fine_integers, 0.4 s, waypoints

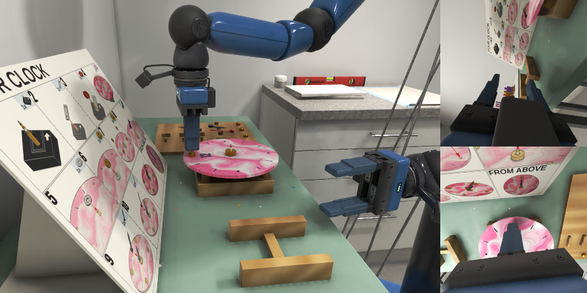R 595 86 934, 0 -1 -100, 17 -99 1, 0. L 368 263 921, 96 28 0, 0 0 -100, 60. Base. Camera 574 682 1157, -6 -93 -36, -100 6 1
59545,8555,93372,31243,2701,2,0,36784,26277,92055,-13300,9977,-9996,5965,0,0,0

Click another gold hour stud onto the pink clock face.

55937,2447,94680,31339,2129,2668,1934,36787,26256,92051,-13297,9977,-9995,5965,19,10,1
